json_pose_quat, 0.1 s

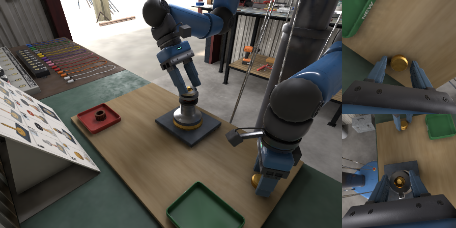R 504 -88 161, -3 57 -82, 100 4 0, 49. L 544 189 32, 0 0 -100, -85 -53 0, 56. Base. Camera 886 257 441, -53 -60 -60, -73 68 -3
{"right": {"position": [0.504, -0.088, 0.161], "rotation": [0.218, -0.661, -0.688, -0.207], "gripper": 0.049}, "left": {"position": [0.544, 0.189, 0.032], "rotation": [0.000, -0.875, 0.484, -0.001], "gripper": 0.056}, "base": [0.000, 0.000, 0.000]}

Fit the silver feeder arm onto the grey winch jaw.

{"right": {"position": [0.504, -0.088, 0.156], "rotation": [0.217, -0.661, -0.688, -0.207], "gripper": 0.039}, "left": {"position": [0.544, 0.189, 0.027]}}
